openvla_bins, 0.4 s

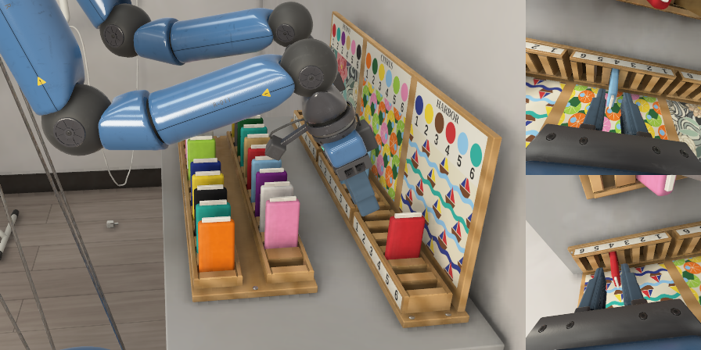R 149 36 907, 40 79 46, -15 -44 89, 27. L 135 -77 1140, 40 79 46, -15 -44 89, 27. Base. Camera 1412, 3 -90 -44

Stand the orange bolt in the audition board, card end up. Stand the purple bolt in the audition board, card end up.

57 122 119 128 129 127 88 90 123 90 128 128 127 88 128 128 128
